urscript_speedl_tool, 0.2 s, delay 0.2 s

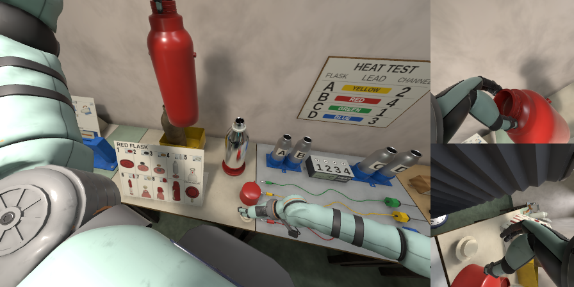R 134 623 185, -5 91 42, -99 0 -11, 60, tips 13 3 104, 17 75 105, 3 75 105. L -127 38 484, 0 100 -1, 1 -1 -100, 52, tips 11 -8 105, 19 -73 105, 4 -73 105. Base. Head 27 47. Camera 741, -1 75 66, 100 1 0

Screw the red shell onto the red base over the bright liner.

speedl(in_tool([0.001, -0.001, 0.000, 0.00, 0.00, 0.00]), a=5) # right
rq_move(65) # right
set_thumb([0.000, 0.000, 0.000]) # right
set_index([0.000, 0.000, 0.000]) # right
set_middle([0.000, 0.000, 0.000]) # right
speedl(in_tool([0.237, -0.002, -0.033, -0.01, 0.02, 0.27]), a=5) # left
rq_move(137) # left
set_thumb([0.000, 0.000, 0.000]) # left
set_index([0.000, 0.000, 0.000]) # left
set_middle([0.000, 0.000, 0.000]) # left
set_base([0.000, 0.000, 0.00])
set_head([0.00, 0.00])
